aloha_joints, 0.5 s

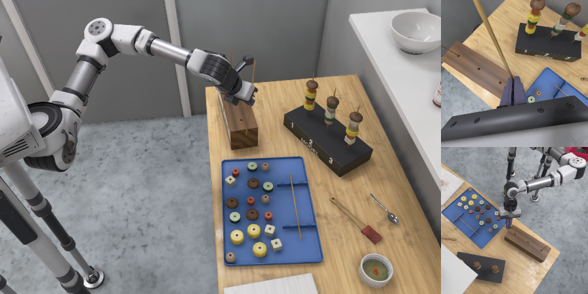R joints -45 108 87 109 104 77 -91, 818 -74 214, 55 7 -83, 34 -93 14, 2. Torso joints 497. Base. Camera 277 -837 1044, 33 58 -74, 84 -54 -5
[-0.787, 1.893, 1.527, 1.897, 1.818, 1.339, -1.581, 0.02, 0.497, 0.000, 0.000, 0.000]

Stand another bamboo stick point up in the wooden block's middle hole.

[-0.922, 1.868, 1.524, 2.069, 2.189, 1.290, -1.511, 0.03, 0.496, 0.000, 0.000, 0.000]
